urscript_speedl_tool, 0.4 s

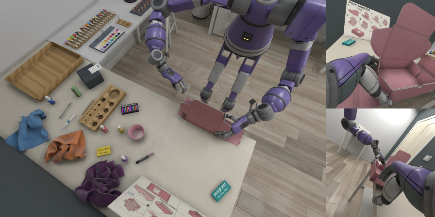R 77 835 586, 26 93 -25, 67 -36 -64, 56, tips 15 12 124, 23 82 125, 6 82 125, -10 41 66. L 298 890 388, -67 65 37, 51 2 86, 96, tips 16 12 123, 22 -116 119, 4 -110 123, -12 -110 120. Base. Camera 1700, -2 88 48, 100 2 0

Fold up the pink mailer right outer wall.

speedl(in_tool([0.003, -0.030, 0.047, -0.18, -0.02, 0.01]), a=5) # right
rq_move(99) # right
set_thumb([0.000, 0.000, 0.000]) # right
set_index([0.000, 0.000, 0.000]) # right
set_middle([0.000, 0.000, 0.000]) # right
set_ring([0.000, 0.000, 0.000]) # right
speedl(in_tool([0.000, 0.000, 0.000, 0.00, 0.00, 0.00]), a=5) # left
rq_move(3) # left
set_thumb([-0.004, -0.001, 0.000]) # left
set_index([0.000, 0.000, 0.000]) # left
set_middle([0.003, 0.002, -0.001]) # left
set_ring([0.000, 0.002, 0.002]) # left
set_base([0.000, 0.000, 0.000])
